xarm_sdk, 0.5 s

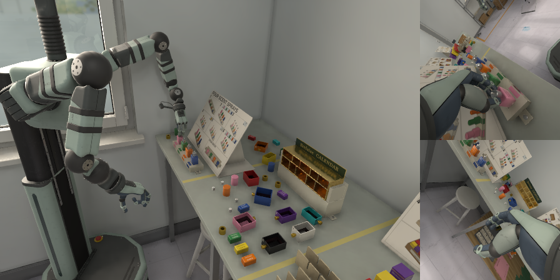R 384 -239 100, 0 -1 -100, 74 68 -1, 48, tips 13 9 105, 20 69 105, 6 70 105, -8 33 55. L 392 352 81, 0 0 -100, -49 87 0, 12, tips 12 -26 104, 20 -52 106, 5 -50 104, -9 -36 47. Base. Camera 710 -904 708, -11 88 -46, 99 14 2
right.set_servo_cartesian([383.7, -238.6, 100.3, -179.6, 0.1, 132.5])
right.set_gripper_position(505)
right.move_thumb(12.9, 8.8, 104.6)
right.move_index(20.4, 69.0, 105.4)
right.move_middle(5.8, 69.7, 105.5)
right.move_ring(-8.4, 33.5, 55.1)
left.set_servo_cartesian([392.4, 352.2, 80.6, -179.7, 0.0, -150.9])
left.set_gripper_position(126)
left.move_thumb(12.2, -26.5, 104.0)
left.move_index(19.8, -52.0, 105.6)
left.move_middle(4.8, -50.1, 104.2)
left.move_ring(-8.8, -35.8, 47.0)
base.move(0.0, 0.0, 0.0)

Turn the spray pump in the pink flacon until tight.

right.set_servo_cartesian([383.4, -238.4, 100.5, -179.7, 0.1, 132.5])
right.set_gripper_position(510)
right.move_thumb(13.0, 8.9, 104.6)
right.move_index(20.3, 68.4, 105.4)
right.move_middle(5.8, 69.8, 105.5)
right.move_ring(-8.4, 33.6, 54.9)
left.set_servo_cartesian([392.0, 350.9, 80.2, -179.6, 0.2, -205.7])
left.set_gripper_position(0)
left.move_thumb(13.9, -40.2, 100.0)
left.move_index(18.1, -41.6, 102.4)
left.move_middle(4.8, -46.2, 102.8)
left.move_ring(-8.8, -35.5, 46.9)
base.move(0.0, 0.2, 0.0)
